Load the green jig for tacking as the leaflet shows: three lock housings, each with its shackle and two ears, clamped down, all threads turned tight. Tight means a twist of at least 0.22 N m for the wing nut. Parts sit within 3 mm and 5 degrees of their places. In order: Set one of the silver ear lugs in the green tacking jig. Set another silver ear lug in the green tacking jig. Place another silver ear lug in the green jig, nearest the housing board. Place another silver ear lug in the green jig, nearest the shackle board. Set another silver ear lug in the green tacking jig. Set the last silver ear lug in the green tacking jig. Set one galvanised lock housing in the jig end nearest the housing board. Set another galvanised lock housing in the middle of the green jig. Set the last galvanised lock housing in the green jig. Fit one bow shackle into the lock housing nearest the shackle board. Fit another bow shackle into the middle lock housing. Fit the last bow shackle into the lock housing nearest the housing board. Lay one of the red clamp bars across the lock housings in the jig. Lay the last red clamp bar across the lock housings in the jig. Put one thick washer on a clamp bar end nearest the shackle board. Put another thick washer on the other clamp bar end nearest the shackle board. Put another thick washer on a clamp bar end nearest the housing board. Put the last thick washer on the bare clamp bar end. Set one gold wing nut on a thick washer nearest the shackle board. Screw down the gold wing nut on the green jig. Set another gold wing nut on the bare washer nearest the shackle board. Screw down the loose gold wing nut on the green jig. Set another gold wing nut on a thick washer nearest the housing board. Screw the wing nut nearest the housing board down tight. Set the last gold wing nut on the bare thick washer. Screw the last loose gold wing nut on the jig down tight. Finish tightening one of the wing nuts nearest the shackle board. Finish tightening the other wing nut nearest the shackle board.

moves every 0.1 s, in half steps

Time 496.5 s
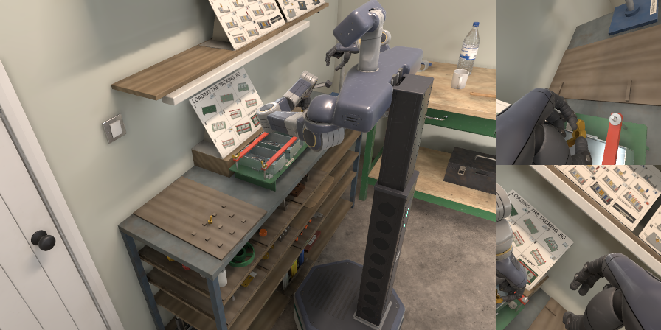C535 R589662671454588516418452530030t515524625i524569625m506569625r490540566l479540559e648700633 L557713658500600499511499401005t519467607i518442609m507455562r490457556l478458551e513669568

L556532534
L533534519
L513530505
L502518499
hold
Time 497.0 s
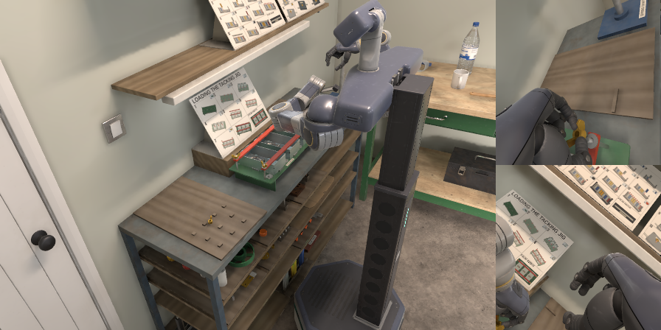C535 R589662671454587516418452530030t515524625i524569625m506569625r490540566l479540559e648700633 L565721664500600500510500400005t519467607i518442609m507455562r490457556l478458551e523672572

hold
hold
hold
hold
L499496496
hold
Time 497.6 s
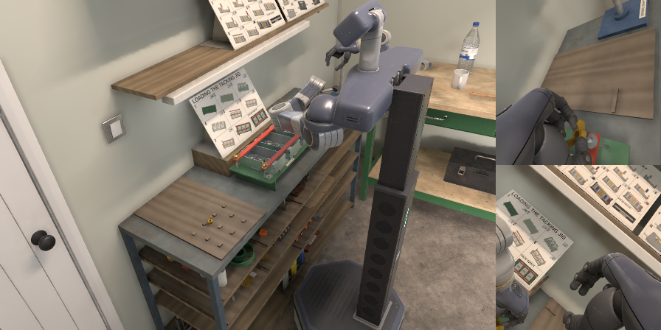C535 R589662671454587516418452530030t515524625i524569625m506569625r490540566l479540559e648700633 L565721664500600500510500400005t519467607i518442609m507455562r490457556l478458551e522672572

hold
hold
L503512493501500504500
L503522490500500507500
L504516492499502506500t499490494i503514491
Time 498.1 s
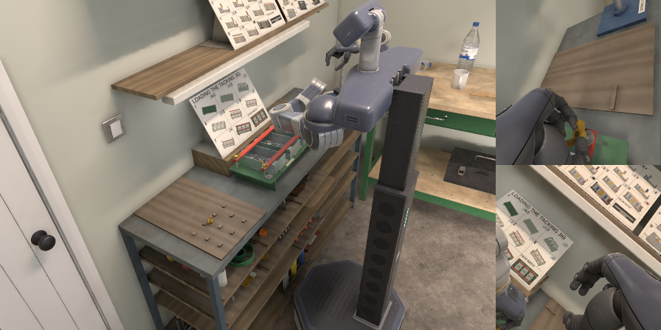C535 R589662671454587516418452530030t515524625i524569625m506569625r490540566l479540559e648700633 L565724663497600500510500400005t519467607i518442609m507455562r490457556l478458551e523673572

hold
hold
hold
L494502499
L494508502e503492505
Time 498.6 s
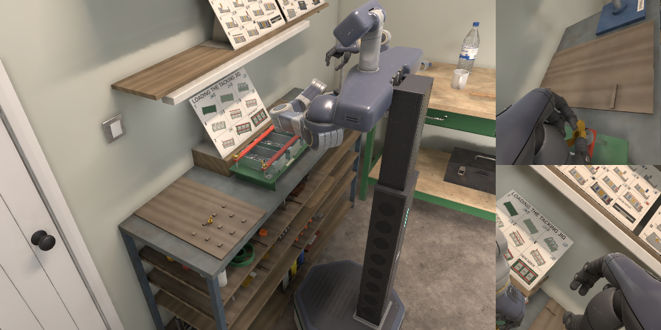C535 R589662671454587516418452530030t515524625i524569625m506569625r490540566l479540559e648700633 L565725663497600499509500400005t518468607i518442609m507455562r490457556l478458551e523673572

L497510500500498503500e507496503
L500508497e510502503
L499510496500500500500
L500508497
hold
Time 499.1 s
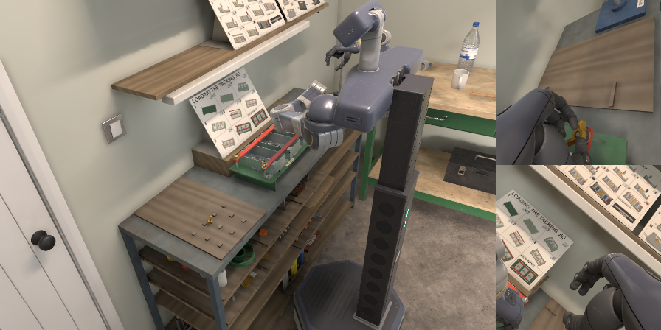C535 R589662671454587516418452530030t515524625i524569625m506569625r490540566l479540559e648700633 L565727664496600499510499400005t518468607i518442608m507455562r490457556l478458551e524673572

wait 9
Lt499489494
hold
Lt499491495i503512493
Lt499496498i501505497
Lt500501500i499500500
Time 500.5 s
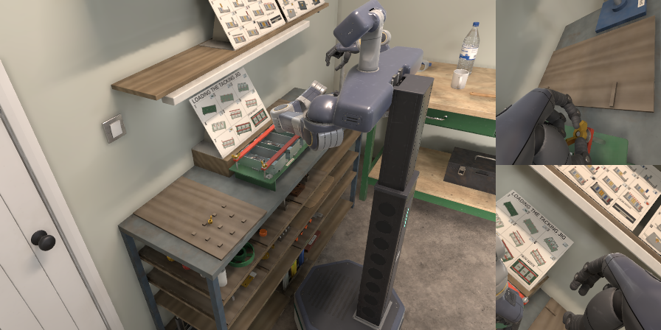C535 R589662671454587516418452530030t515524625i524569625m506569625r490540566l479540559e648700633 L564727663496600499510500400005t518468607i522442608m507455562r490457556l478458551e524673572

Lt500502500i496498500
Lt501504500i499497500
Lt501505501i499496500
Lt499510500i498488499m500501504r500502504l500502503
Lt497514502i497482500m500501506r500501503
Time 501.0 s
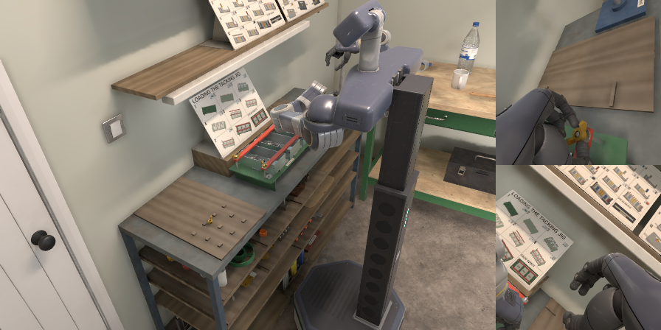C535 R589662671454587516418452530030t515524625i524569625m506569625r490540566l479540559e648700633 L564727664496600499510499400015t518475608i518436608m507455563r490457557l478458551e524673572

Lt496516510i497477513r500502507l501502506
Lt498518516i498479517m500500506r500500504l500500504
Lt502513513m500500506r500500504l500500502
Lm500501505r500500502l500500502
Lt500501501r500500502
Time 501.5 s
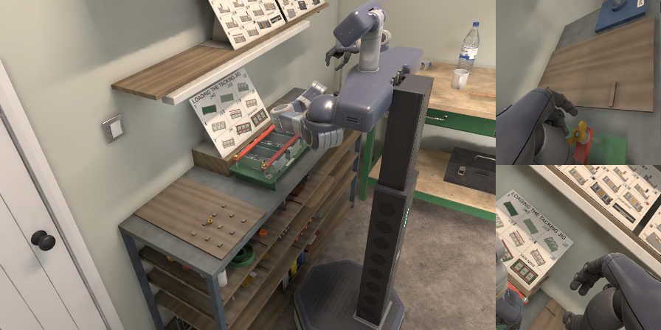C535 R589662671454587516418452530030t515524625i524569625m506569625r490540566l479540559e648700633 L565727664496600499510499400050t516497623i515408625m507456572r490459563l478460557e524673572

Lt498501501
Lt498501500r500501501l501500501
Lt499501500r500501501
Lr500501501l500500501
Ll500501501
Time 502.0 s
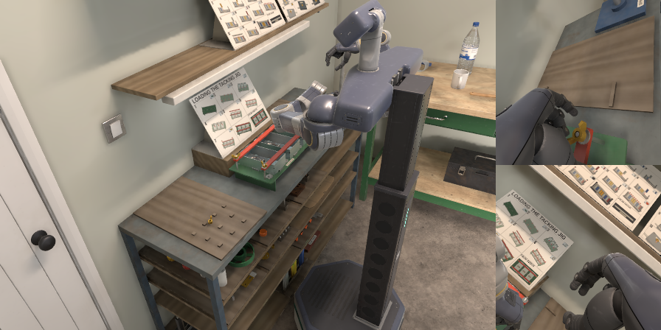C535 R589662671454587516418452530030t515524625i524569625m506569625r490540566l479540559e648700633 L565727664496600499510499400051t515498624i515408625m507457574r490460565l479460559e524673572

L499496496
L499492496
L500486497
L500478497
L500472497
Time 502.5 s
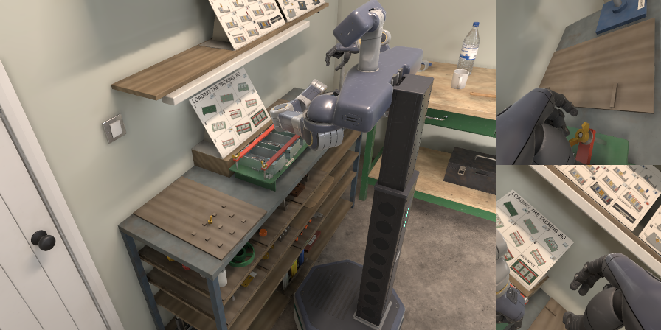C535 R589662671454587516418452530030t515524625i524569625m506569625r490540566l479540559e648700633 L565725663496600499510500400051t515498624i515408625m507457574r490460566l479461559e523672572

L501470492500496500500
L505470487500490500500
L508472480500484497500
L510478473500480497500
L511484468500480497500
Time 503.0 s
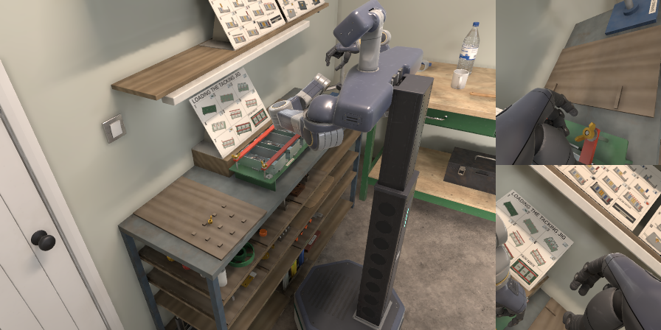C535 R589662671454587516418452530030t515524625i524569625m506569625r490540566l479540559e648700633 L566718660498600499520500402051t515498624i515408625m507457574r490460566l479461559e522670572

L513486466500480497500e498492501
L511490468500482497500
L513490469500484497500
L509496479
hold
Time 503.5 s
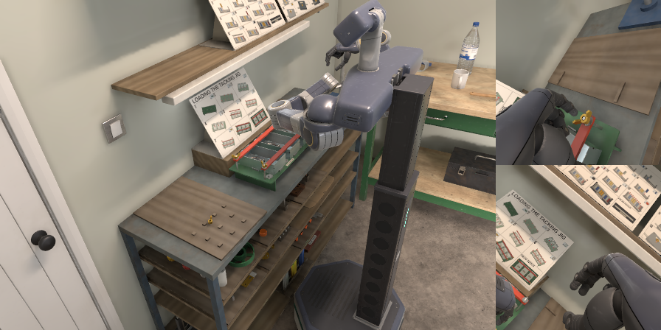C535 R589662671454587516418452530030t515524625i524569625m506569625r490540566l479540559e648700633 L569715653501600500535500406051t515498624i515408625m507457574r490460566l479461559e521669572

hold
L500498497
hold
L501500487
L500502476501500502500
L496510473
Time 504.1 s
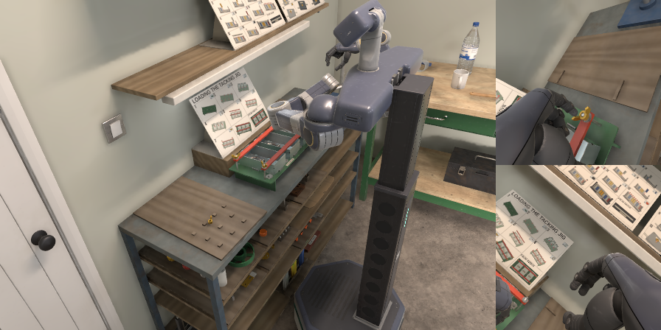C535 R589662671454587516418452530030t515524625i524569625m506569625r490540566l479540559e648700633 L569716651500600500534500406051t515498624i515408625m507457574r490460566l479461559e520670571

L498518480
L500524486
L500526493
L496516501
L490506502
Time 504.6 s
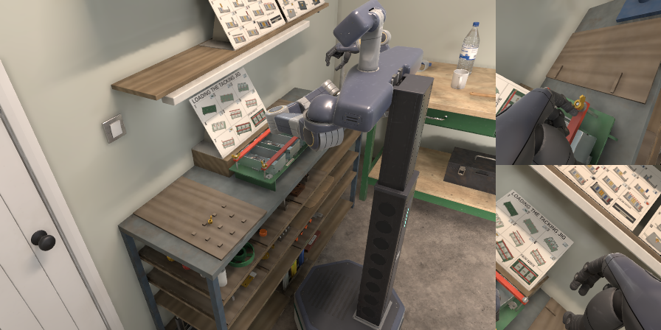C535 R589662671454587516418452530030t515524625i524569625m506569625r490540566l479540559e648700633 L568721648500600500534500406051t515498624i515408625m507457574r490460566l479461559e519673570

L485500506
L482498510
L485498518e503490505
L487498526
L495498528i500496500
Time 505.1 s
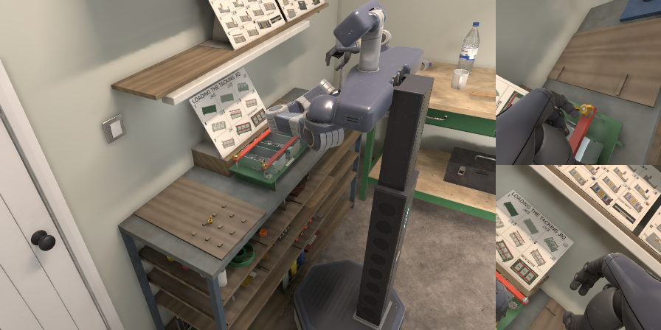C535 R589662671454587517418452530030t515524625i524569625m506569625r490540566l479540559e648700633 L565721652500600500534500406049t515498624i515412625m507457574r490460566l479461559e519672570

L508498526i500495500
L521498519i500495500
L530498511
L533500499i501497500
L534500489
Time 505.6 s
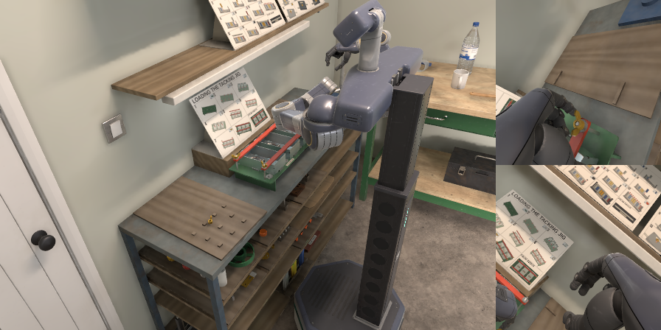C535 R589662671454587516418452530030t515524625i524569625m506569625r490540566l479540559e648700633 L569721657500600500535500406052t515498624i514407625m507457574r490460566l479461559e526671573

L528500480
L523498474i502502500
L514498468e490500497
L503500466i502505500e481500494
L491500470i501507500
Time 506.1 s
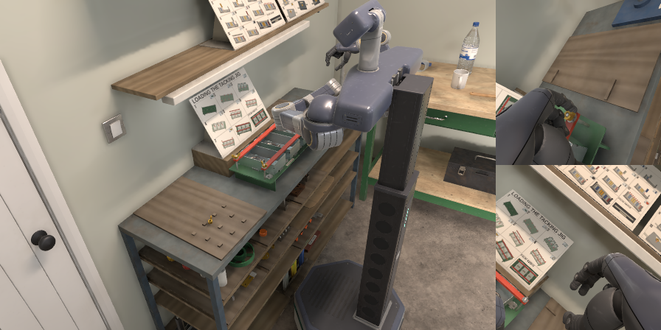C535 R589662671454587516418452530030t515524625i524569625m506569625r490540566l479540559e648700633 L574722651500600500534500406054t515498624i516403625m507457574r490460566l479461559e524672573

L482500474i500508501
L473498482i499507501
L467498491i499506501
L466500504i498504500
L469500515
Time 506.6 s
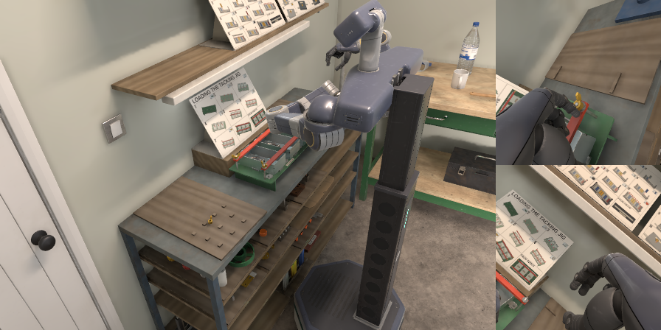C535 R589662671454587516418451530030t515524625i524569625m506569625r490540566l479540559e648700633 L569722648500600500534500406049t515498624i517412626m507457574r490460566l479461559e518673570

L476500522i497498500
L482498527i498496500
L496498529i498494500
L510498528i499493499
L521498519i500493499
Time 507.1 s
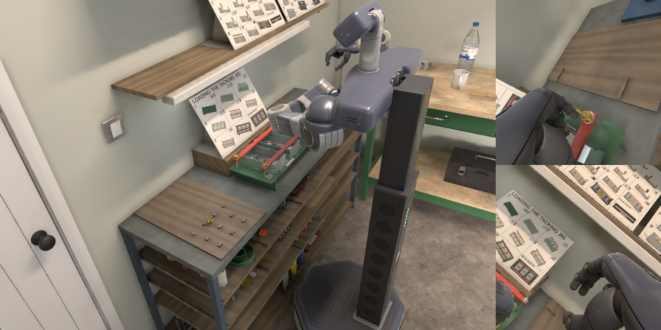C535 R589662671454588516418452530030t515524625i524569625m506569625r490540566l479540559e648700633 L565722656500600499535500406049t515498624i514412626m507457574r490460566l479461559e522672571

L527498510i501493499
L532498500e522490511
L533498491
L531498481i502499500
L525498473i502501501
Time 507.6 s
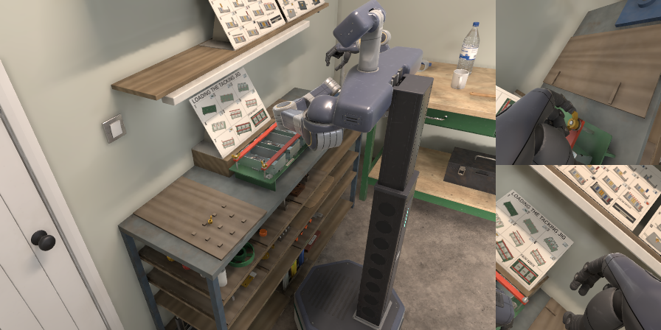C535 R589662671454587516418452530030t515524625i524569625m506569625r490540566l479540559e648700633 L572722656500600500535500406053t515498624i513403624m507457574r490460566l479461559e526671573

L513500466i502503501
L503500466i502505501
L491500470i502508501
L480500475i501509501
L471500484i499508501
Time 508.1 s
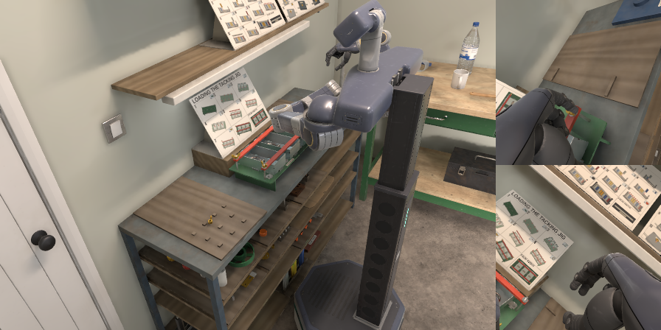C535 R589662671454587516418452530030t515524625i524569625m506569625r490540566l479540559e648700633 L572722649500600500534500406053t515498624i517405625m507457574r490460566l479461559e522673571

L467500491i498507501
L466500504i498505501
L468500513e492492499
L476498522i498499500
L485498528i498496499
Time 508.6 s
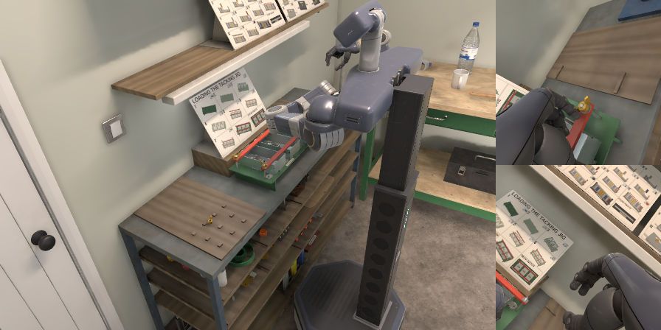C535 R589662671454587516418452530030t515524625i524569625m506569625r490540566l479540559e648700633 L565722651500600500534500406047t515498624i516416626m507457574r490460566l479461559e518673570

L496498529i498494499
L508498526i498492499
L521498519i499491499
L528498512i500492499
L533498501i501494499
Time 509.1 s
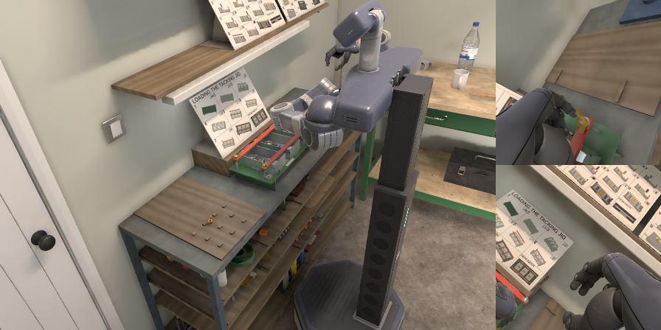C535 R589662671454588516418452530030t515524625i524569625m506569625r490540566l479540559e648700633 L568722657500600500535500406051t515498624i513408625m507457574r490460566l479461559e524672573

L532498490i502497500
L529500479
L525500473i503501500
L514500468i503503501
L503500466i502506501e484502494
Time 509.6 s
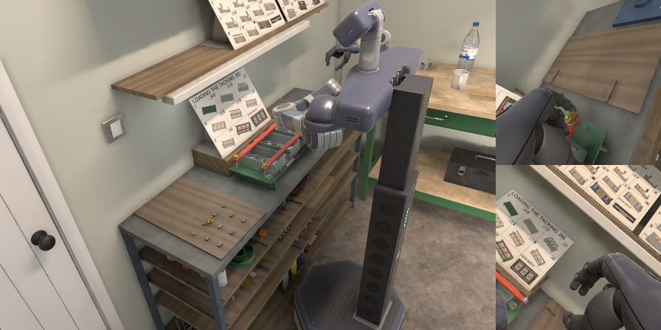C535 R589662671454587516418452530030t515524625i524569625m506569625r490540566l479540559e648700633 L574722653500600500535500406054t515498624i515402624m507457574r490460566l479461559e526673573

L493500469i501507501e477500492
L482500474i500509501e476502490
L476502483i499509501
L474500491i499508501
L476500497i498506501
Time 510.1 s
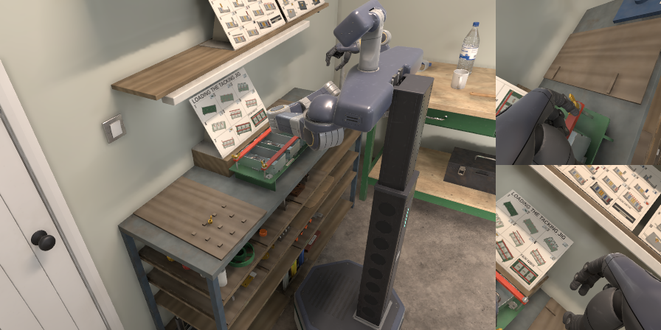C535 R589662671454587516418452530030t515524625i524569625m506569625r490540566l479540559e648700633 L570723648500600500534500406050t515498624i517410626m507457574r490460566l479461559e519673570

L478500501
L481500504i498500500
L482498505i498497499
L485498506i498495499
L485498510i498494499
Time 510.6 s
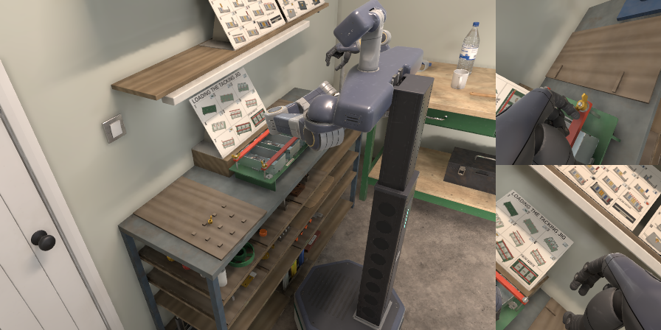C535 R589662671454587516418452530030t515524625i524569625m506569625r490540566l479540559e648700633 L566723649500600500534500406048t515498624i516415626m507457574r490460566l479461559e518674569

L488498514i498493499
L492500516i498491499
L494500516i498490499
L497498517i498489499
L498498514i499487498
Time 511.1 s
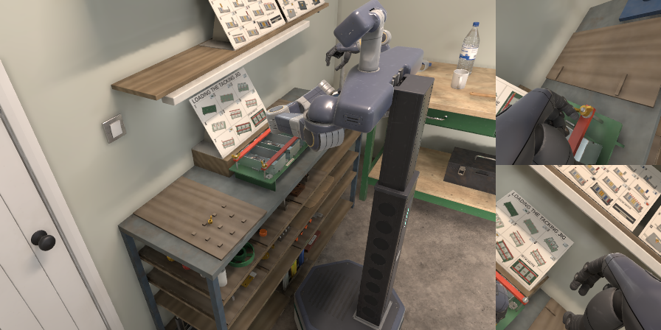C535 R589661671454587517418451530030t515524625i524569625m506569625r490540566l479540559e648700633 L565723653500600500534500406047t515498624i514416626m507457574r490460566l479461559e519673570

Li500485498
Li501483498
Li501482497
Li501481497
Li501480496
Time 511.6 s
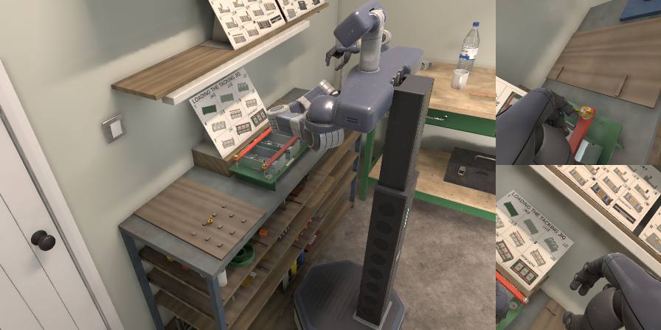C535 R589661671454587517418451530030t515524625i524569625m506569625r490540566l479540559e648700633 L565723653500600500534500406048t515498624i514415626m507457574r490460566l479461559e520673570

L501498512i502479496
L504498517i502479496
L508498519i502479496
L514498520i503478495
L517498517i504477495
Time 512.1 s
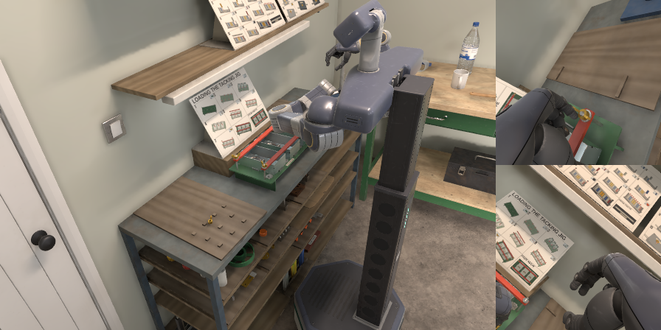C535 R589661670454587517418452530030t515524625i524569625m506569625r490540566l479540559e648700633 L566723654499600499536500407049t515498624i512413626m507457574r490460566l479461559e522673572

L520498518i505476495
L524498517i507476495
L528498515i508476495
L526496513i509477495
Li510478495
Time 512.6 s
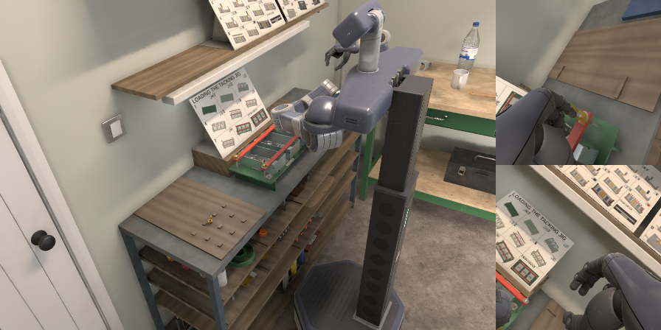C535 R588661670455588517418452530030t515524625i524569625m506569625r490540566l479540559e648700633 L567723654499600499538500407051t515498624i512409625m507457574r490460566l479461559e525673572

Li511479495
Li512479495
hold
Li513480495
Li514480495
Li515480496
L521496517i515480496
L517496517i516481496
L510496518i517481496e496492501
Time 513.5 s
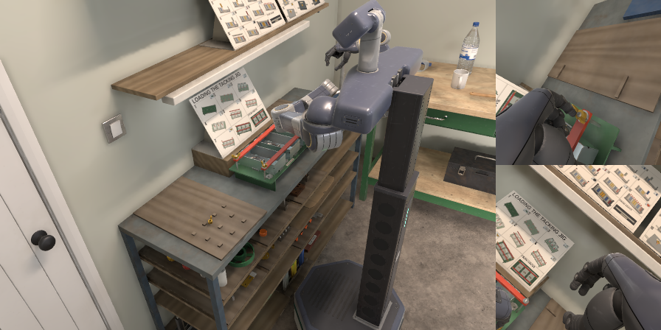C535 R588661670455588517418452530030t515524625i524569625m506569625r490540566l479540559e648700633 L567723654499600499539500408051t515498624i513408625m507457574r490460566l479461559e525673573

L506496515i516481496
L502496513
L501496509
L500498503i512482495
L502496496i508483495
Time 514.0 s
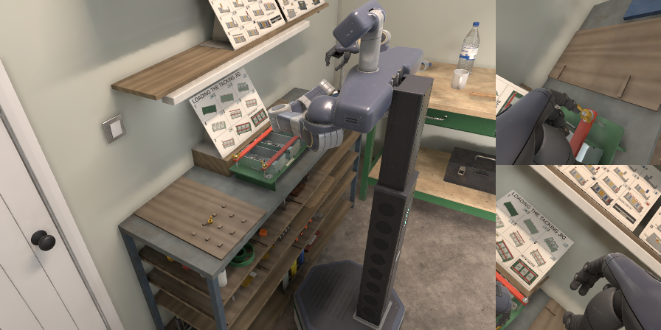C535 R589661671455588517418452530030t515524625i524569625m506569625r490540566l479540559e648700633 L565723654500600500537500407053t515498624i521405626m507457574r490460566l479461559e521672571

L504494492i506485496
L505484494i503488496
L506472498i502492498
L510464500i500497499
L515468497i497506502
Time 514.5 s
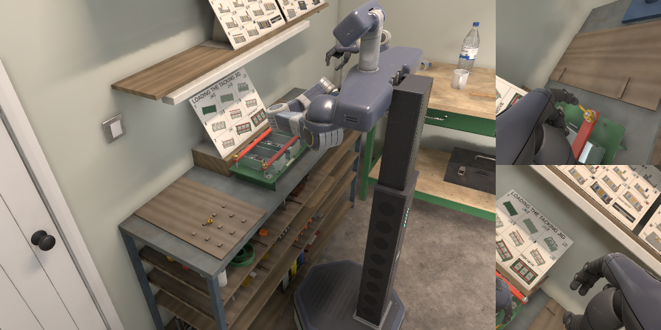C535 R589662671454587516418452530030t515524625i524569625m506569625r490540566l479540559e648700633 L565720653500600500535500406059t515498624i525392622m507457574r490460566l479461559e520671571

L518476495i493514503
L524484496i493513502
L518490497i494509501
hold
L502498496i499502500
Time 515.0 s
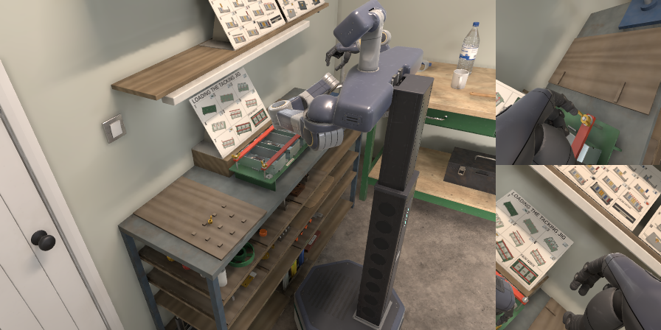C535 R589662671454587516418452530030t515524625i524569625m506569625r490540566l479540559e648700633 L569715653500600500534500406051t515498624i515408625m507457574r490460566l479461559e522670572

hold
hold
hold
L489498484e484496494
L474498467e465500485
L456496448e442508470
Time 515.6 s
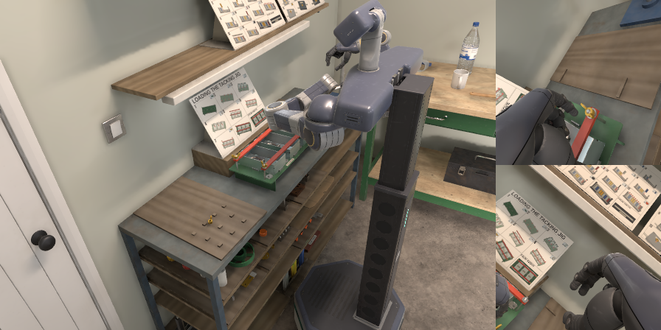C535 R589662671454587516418451530030t515524625i524569625m506569625r490540566l479540559e648700633 L566715648500600500534500406051t515498624i515408625m507457574r490460566l479461559e518669570

L443496433e432514459
L433494422e423514446
L430494417e422510438
L430496415e427512431
L430494415e432514423
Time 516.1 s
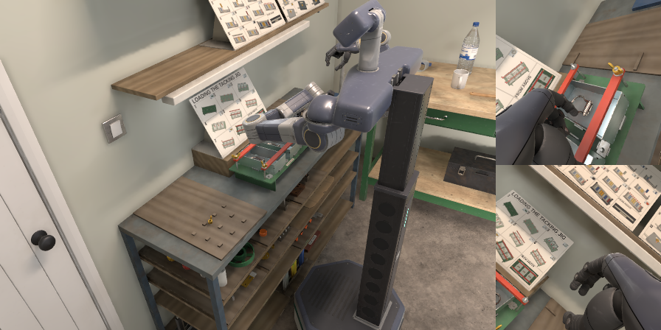C535 R589662671454587516418452530030t515524625i524569625m506569625r490540566l479540559e648700633 L548714628500600501534501406051t515498624i515408625m507457574r490460566l479461559e497673555

L427494414e437512417
L427496414e442510411
L432496421e450506411
L439496428e459504414
L454498442e472504429
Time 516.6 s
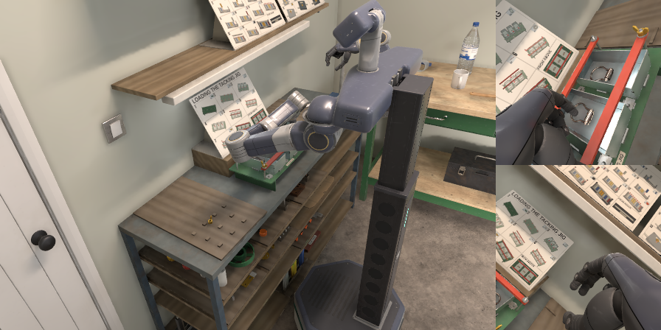C535 R589662671454587516418452530030t515524625i524569625m506569625r490540566l479540559e648700633 L529713607500600500534500406051t515498624i515408625m507457574r490460566l479461559e482676531

L470498460e484502450
L486498480
L495498493
hold
hold
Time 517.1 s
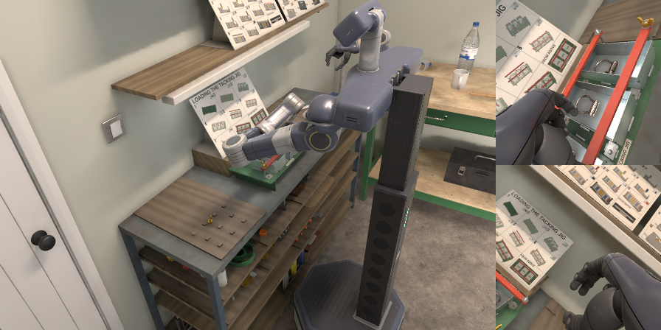C535 R589662671454587516418452530030t515524625i524569625m506569625r490540566l479540559e648700632 L526713604500600500534500406051t515498624i515408625m507457574r490460566l479461559e480676524

B500499500
B500492500
B499478499
B499464499
B499456499
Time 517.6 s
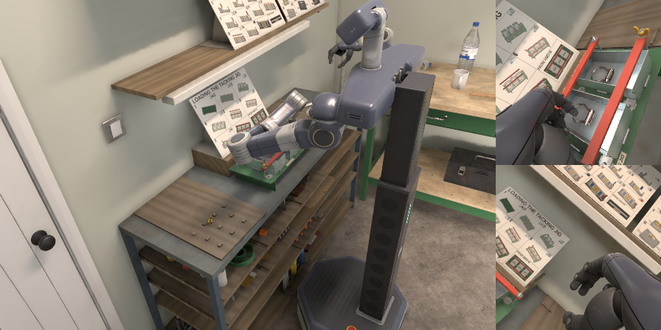C535 R595661678455588517418452530030t515524625i524569625m506569625r490540566l479540559e653700639 L532712611500600500534500406051t515498624i515408625m507457574r490460566l479461559e485676531

B499454499
B499458499
B499468500
B499484500
hold
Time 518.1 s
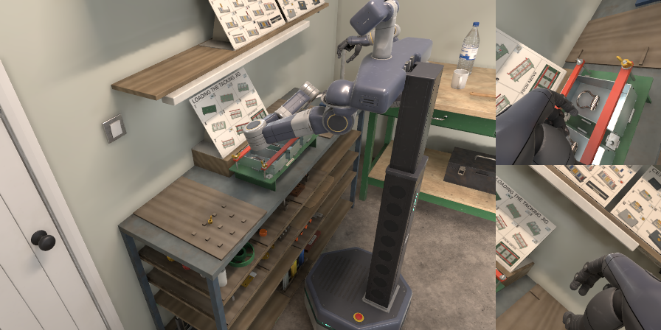C535 R607662694454587516418451531030t515524625i524569625m506569625r490540566l479540559e665700655 L544713627499600499534500406051t515498624i515408625m507457574r490460566l479461559e497676546

hold
hold
hold
hold
hold
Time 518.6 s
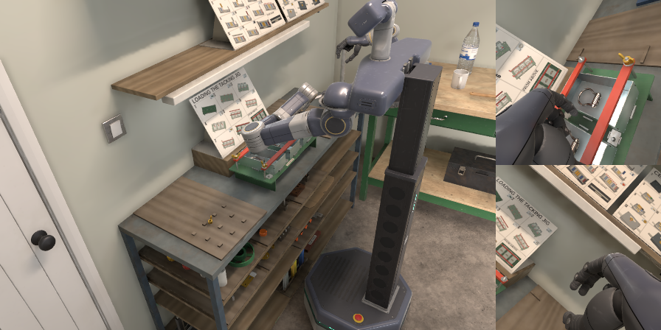C535 R606662693454587516418452531030t515524625i524569625m506569625r490540566l479540559e665700654 L543713626500600500534500406051t515498624i515408625m507457574r490460566l479461559e496676546

hold
hold
hold
L498498494
L491492487
